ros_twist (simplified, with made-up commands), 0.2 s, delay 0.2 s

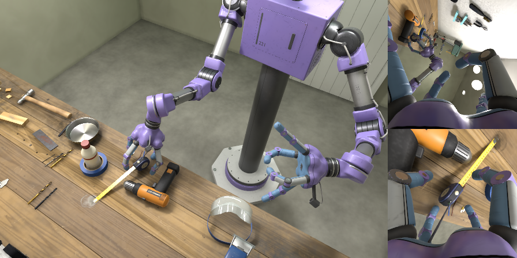R 798 -201 51, 43 -5 -90, -12 -99 0, 119, tips 0 -72 179, 73 0 180, 0 66 180, -69 0 179. L 685 262 312, 57 -82 -3, 79 54 29, 26, tips 0 24 163, 146 0 157, 0 -22 163, -145 0 159. Camera 1221 373 1070, -52 -38 -76, -60 80 2

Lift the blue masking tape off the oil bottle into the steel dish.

right_twist: {linear: {x: -0.068, y: 0.014, z: 0.178}, angular: {x: 0.00, y: 0.00, z: 0.00}}
right_gripper: {position: 0.182}
right_thumb: {thumb_x: 0.000, thumb_y: -0.007, thumb_z: 0.001}
right_index: {index_x: 0.000, index_y: 0.000, index_z: 0.000}
right_middle: {middle_x: 0.000, middle_y: 0.000, middle_z: 0.000}
right_ring: {ring_x: 0.000, ring_y: 0.000, ring_z: 0.000}
left_twist: {linear: {x: 0.000, y: 0.000, z: 0.000}, angular: {x: 0.00, y: 0.00, z: 0.00}}
left_gripper: {position: 0.062}
left_thumb: {thumb_x: 0.000, thumb_y: 0.005, thumb_z: 0.000}
left_index: {index_x: 0.000, index_y: 0.000, index_z: 0.000}
left_middle: {middle_x: 0.000, middle_y: 0.000, middle_z: 0.000}
left_ring: {ring_x: 0.000, ring_y: 0.000, ring_z: 0.000}
